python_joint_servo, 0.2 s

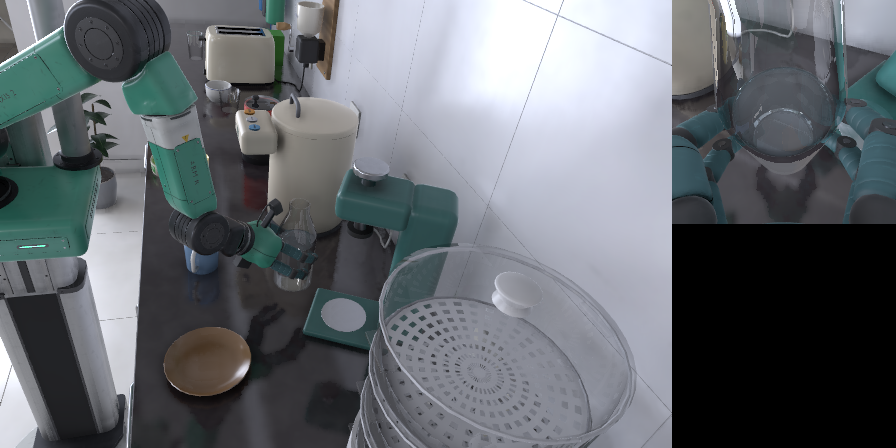R joints -63 50 119 -59 -49 101, 158 558 984, -35 74 -58, 90 43 0, 69, tips 18 -43 146, 18 42 146, -18 42 146, -18 -43 146. Torso joints 907. Camera 901 359 1622, -76 29 -58, 27 96 12
arm.servo_j([-1.108, 0.873, 2.077, -1.031, -0.849, 1.770])
arm.gripper.move(0.069)
arm.move_thumb(0.018, -0.043, 0.146)
arm.move_index(0.018, 0.042, 0.146)
arm.move_middle(-0.018, 0.042, 0.146)
arm.move_ring(-0.018, -0.043, 0.146)
torso.move(0.907)

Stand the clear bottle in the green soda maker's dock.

arm.servo_j([-1.111, 0.870, 2.080, -0.989, -0.842, 1.766])
arm.gripper.move(0.055)
arm.move_thumb(0.018, -0.028, 0.144)
arm.move_index(0.018, 0.016, 0.141)
arm.move_middle(-0.018, 0.015, 0.141)
arm.move_ring(-0.018, -0.016, 0.141)
